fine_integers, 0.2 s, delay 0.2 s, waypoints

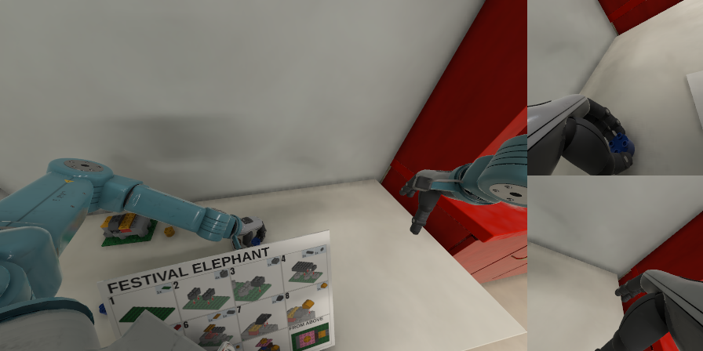R 526 -178 259, 0 0 -100, 100 0 0, 96, tips 15 -12 123, 21 106 124, 4 106 125. L 422 183 21, -3 -12 -99, -97 26 0, 23, tips 15 -28 124, 24 -66 125, 5 -66 125. Base. Camera 148 34 585, 70 30 -65, 40 -92 0
52604,-17782,25948,-22220,-22207,1,9600,1503,-1203,12307,2121,10564,12425,405,10633,12533,42250,18300,2128,18550,-24117,1158,2311,1523,-2812,12385,2429,-6600,12532,538,-6646,12471,0,0,0

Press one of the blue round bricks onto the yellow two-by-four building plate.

52537,-17789,25986,-22223,-22207,-1,9600,1500,-1198,12309,2123,10560,12426,403,10630,12534,42255,18409,2526,18504,-24173,1131,962,1721,-5353,11485,2168,-5245,12084,537,-5437,11973,-1,6,2
